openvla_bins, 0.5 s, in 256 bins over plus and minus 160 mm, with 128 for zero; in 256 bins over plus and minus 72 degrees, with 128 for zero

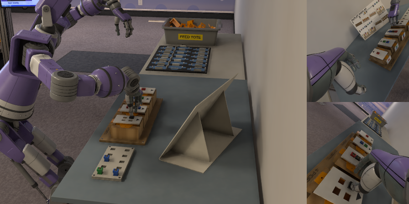R -91 42 1798, 1 92 39, 18 -38 91, 26, tips 15 27 124, 24 68 125, 6 68 125, -10 41 66. L -163 -368 2213, 0 92 39, -81 -23 54, 48, tips 15 -15 125, 24 -78 125, 6 -79 125, -10 -40 67. Base. Camera 843, 0 -92 -39

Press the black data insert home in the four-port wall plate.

125 117 110 128 128 128 73 127 129 128 128 128 128 128 128 128 128 128 128 128 128 128 128 128 128 129 128 128 128 128 128 128 128 128 128 128 128 128 128 128 128
